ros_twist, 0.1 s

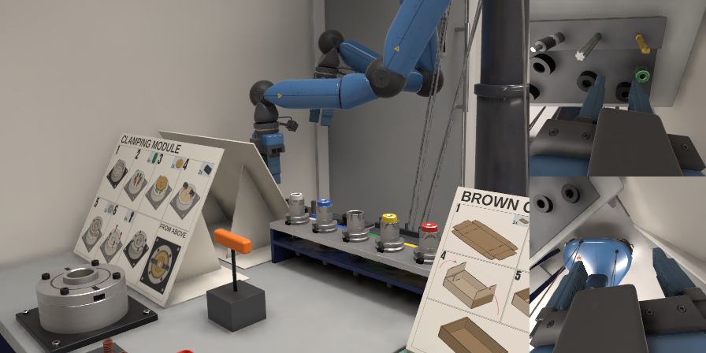R 347 -175 234, 18 3 -98, 20 -98 1, 94. L 505 4 105, -4 1 -100, 42 -91 -3, 35. Base. Camera 557 1497 427, -2 -98 -21, -100 3 -5

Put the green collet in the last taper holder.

right_twist: {linear: {x: 0.000, y: 0.000, z: 0.000}, angular: {x: 0.00, y: 0.00, z: 0.00}}
right_gripper: {position: 0.094}
left_twist: {linear: {x: 0.035, y: -0.099, z: -0.032}, angular: {x: -0.02, y: -0.09, z: -0.13}}
left_gripper: {position: 0.035}
cmd_vel: {linear: {x: 0.000, y: 0.000}, angular: {z: 0.00}}
